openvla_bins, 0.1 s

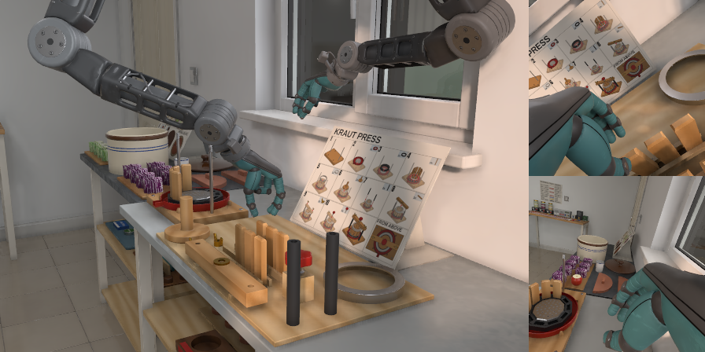R 99 -175 1448, -45 86 25, -28 -40 87, 20, tips 15 29 124, 23 64 125, 6 64 126, -10 40 66. L -1 73 1149, -1 97 23, -88 10 -47, 27, tips 15 -26 124, 23 -68 126, 6 -68 125, -10 -40 66. Base. Camera 466, 0 -97 -22

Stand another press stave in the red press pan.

128 128 128 128 128 128 53 128 128 128 128 128 128 128 128 128 128 128 128 127 134 129 130 129 126 73 128 128 128 128 128 128 128 128 128 128 128 128 128 128 128
